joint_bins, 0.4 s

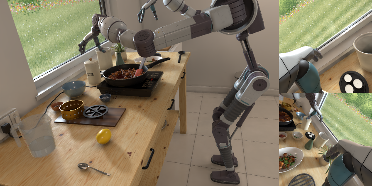R joints 73 57 -21 106 80 -92 -2, 681 -366 1215, 0 0 -100, 82 58 -1, 119, tips 21 -14 152, 30 130 154, 6 130 155. L joints 94 25 -58 68 47 -74 31, 970 139 1075, 0 0 -100, -100 7 0, 119, tips 21 34 140, 30 -148 141, 6 -149 142. Torso joints 496. Base. Camera 122 1514 1461, 32 -84 -43, -95 -31 -10

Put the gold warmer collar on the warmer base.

129 128 128 128 128 128 128 255 128 128 128 128 128 128 128 128 128 130 147 135 145 128 113 138 255 128 129 128 128 129 129 128 129 129 127 128 128 128
